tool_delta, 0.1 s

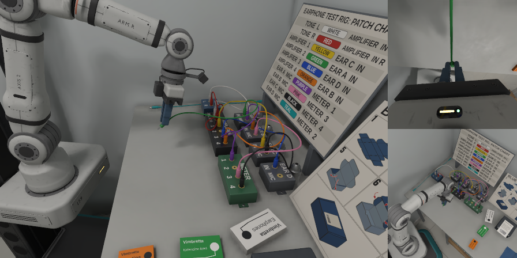R -93 360 632, -24 97 -8, 32 0 -95, 10. Camera 1281, -1 53 85, 100 1 0

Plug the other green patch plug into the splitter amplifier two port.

R517491489501518508491
